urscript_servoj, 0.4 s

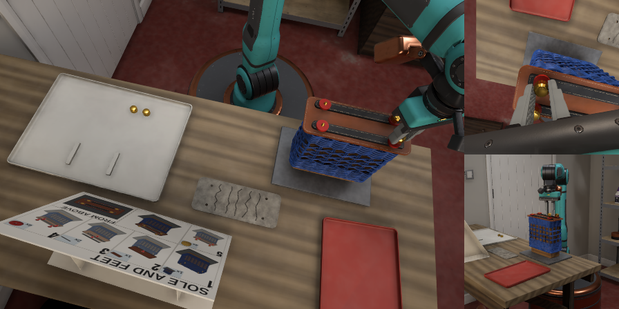R joints -30 -7 97 0 90 -168, 510 260 280, 0 0 -100, 31 -95 0, 21. Base. Camera 823 -96 826, -41 2 -91, -6 100 5
servoj([-0.5258, -0.1288, 1.6910, -0.0034, 1.5754, -2.9262])
rq_move(207)
set_base([0.000, 0.000, 0.0000])

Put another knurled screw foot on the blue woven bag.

servoj([-0.5238, -0.1292, 1.7050, -0.0031, 1.5618, -2.9282])
rq_move(255)
set_base([0.000, 0.000, 0.0001])
